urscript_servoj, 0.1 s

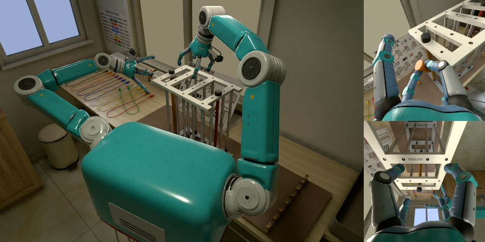R joints 146 24 -108 55 -21 78 116, 429 92 510, 12 36 -92, -47 84 27, 100, tips 0 -57 123, 57 0 123, 0 57 123, -56 0 123. L joints 114 113 -101 120 -36 32 -95, 449 323 419, 63 -67 -39, -47 -73 50, 9, tips 0 9 123, 76 0 122, 0 -13 123, -84 0 118. Torso joints 444. Base. Camera -402 -321 946, 69 40 -61, 48 -88 -3
servoj([2.5477, 0.4133, -1.8913, 0.9665, -0.3623, 1.3527, 2.0289]) # right
rq_move(53) # right
set_thumb([0.000, -0.057, 0.123]) # right
set_index([0.057, 0.000, 0.123]) # right
set_middle([0.000, 0.057, 0.123]) # right
set_ring([-0.056, 0.000, 0.123]) # right
servoj([1.9944, 1.9700, -1.7652, 2.1015, -0.6332, 0.5608, -1.6563]) # left
rq_move(237) # left
set_thumb([0.000, 0.009, 0.123]) # left
set_index([0.076, 0.000, 0.122]) # left
set_middle([0.000, -0.013, 0.123]) # left
set_ring([-0.084, 0.000, 0.118]) # left
set_torso([0.444])
set_base([0.000, 0.000, 0.0000])

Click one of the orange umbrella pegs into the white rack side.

set_middle([0.000, 0.056, 0.123]) # right
set_ring([-0.057, 0.000, 0.123]) # right
servoj([2.0284, 1.9578, -1.7707, 2.0867, -0.3848, 0.6132, -2.1861]) # left
rq_move(255) # left
set_thumb([0.000, 0.000, 0.118]) # left
set_middle([0.000, 0.001, 0.116]) # left
set_base([0.000, 0.000, 0.0002])
